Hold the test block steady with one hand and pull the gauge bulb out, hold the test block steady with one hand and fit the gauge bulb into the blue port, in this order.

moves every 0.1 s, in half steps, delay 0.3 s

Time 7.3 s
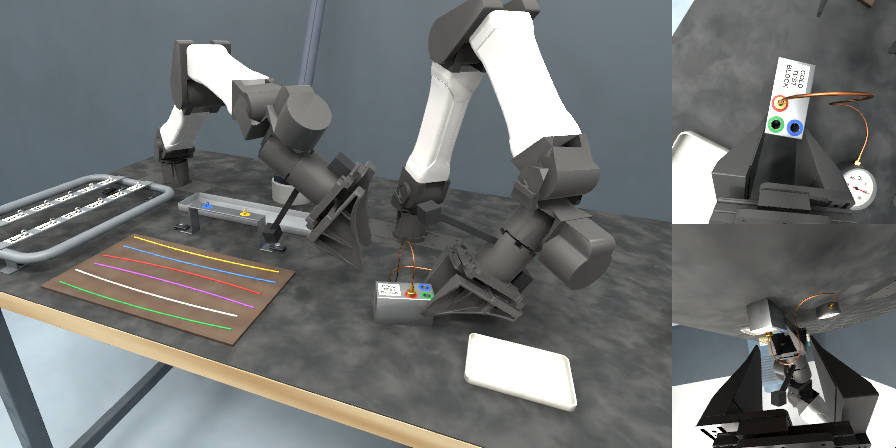C526 R515571385580556480524500597065 L536586375448585495508511599040

L482486516504518506500
L492490509504512502500
L500478500501504498500
L505460493498498495500
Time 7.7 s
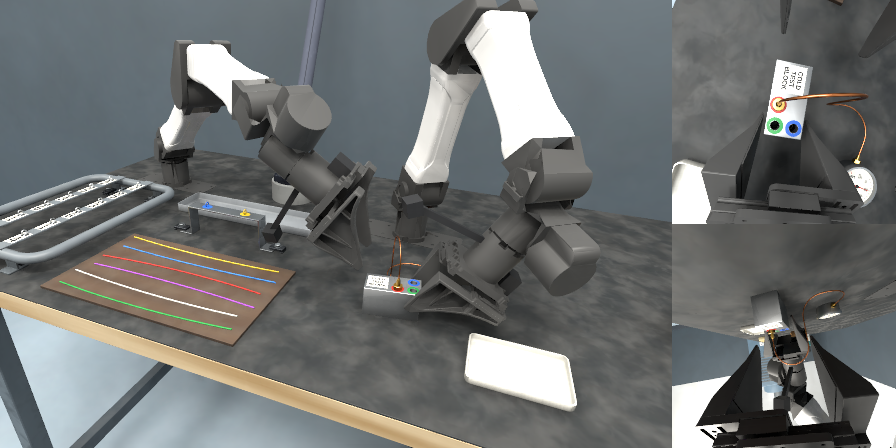C526 R515571385580556480524500597065 L533585378447585502520510597054

L504448491498498490500
L501438492497498488500
L500432489496498485500
L499432488495500482500
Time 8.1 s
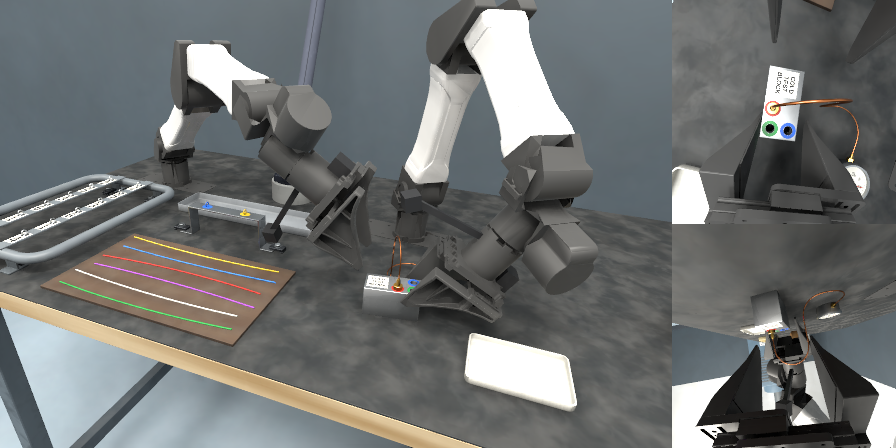C526 R515571385580556480524500597065 L532583378447585504522509597054

L499440488496500485500
L499450488496500485500
L501464492
hold
